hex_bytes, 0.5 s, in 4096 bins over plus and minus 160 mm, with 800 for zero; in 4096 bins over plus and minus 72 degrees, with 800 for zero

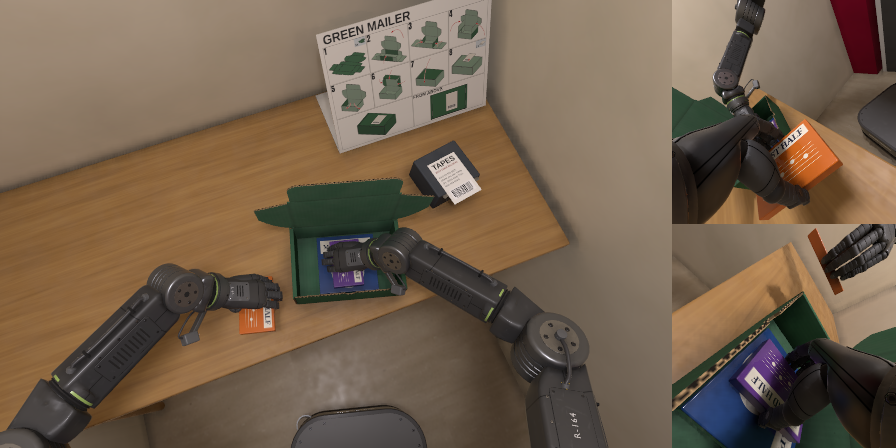R 21 957 245, -3 97 24, -99 0 -12, 64, tips 13 2 105, 18 78 105, 3 79 106, -11 78 102, -24 76 91. L -162 854 132, 0 100 0, -99 0 -12, 64, tips 13 -1 104, 18 -77 105, 3 -78 105, -11 -78 102, -23 -74 92. Base. Camera 1788, 0 94 34, 100 0 0

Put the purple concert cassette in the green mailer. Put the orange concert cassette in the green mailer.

80080080080080080013F8006AA8098018EB7FD80088F8007FF8917FF7FB8567D4800800800800800800657800800800800800800800800800800800800800800800800800800
